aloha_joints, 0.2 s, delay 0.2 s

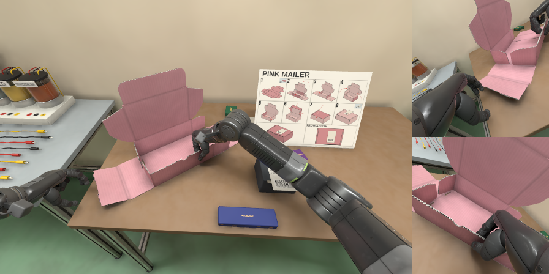R joints 55 18 -54 89 51 -68 21, 515 30 45, -10 18 -98, 80 60 3, 0, tips 18 27 123, 21 39 121, 5 38 120, -10 43 56, -22 42 51. L joints -24 45 33 124 66 -61 3, 357 389 51, 19 -24 -95, -98 6 -21, 47, tips 15 -16 125, 24 -78 125, 6 -78 126, -10 -40 66, -21 -39 60. Torso joints 307. Base. Head 0 42. Camera 84 1 543, 72 0 -69, 0 -100 0
[-0.419, 0.779, 0.583, 2.165, 1.159, -1.069, 0.054, 0.49, 0.015, -0.016, 0.125, 0.024, -0.078, 0.125, 0.006, -0.078, 0.126, -0.010, -0.040, 0.066, -0.021, -0.039, 0.060, 0.961, 0.307, -0.951, 1.551, 0.896, -1.188, 0.370, 0.00, 0.018, 0.027, 0.123, 0.021, 0.039, 0.121, 0.005, 0.038, 0.120, -0.010, 0.043, 0.056, -0.022, 0.042, 0.051, 0.307, 0.000, 0.000, 0.000, -0.001, 0.734]

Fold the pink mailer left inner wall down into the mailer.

[-0.415, 0.789, 0.585, 2.161, 1.145, -1.094, 0.102, 0.48, 0.015, -0.016, 0.124, 0.024, -0.078, 0.126, 0.006, -0.078, 0.126, -0.010, -0.040, 0.065, -0.021, -0.039, 0.060, 0.940, 0.306, -0.964, 1.538, 0.876, -1.167, 0.367, 0.00, 0.019, 0.064, 0.108, 0.017, 0.029, 0.115, 0.004, 0.029, 0.114, -0.010, 0.043, 0.056, -0.022, 0.042, 0.051, 0.307, 0.000, 0.000, 0.000, 0.000, 0.733]
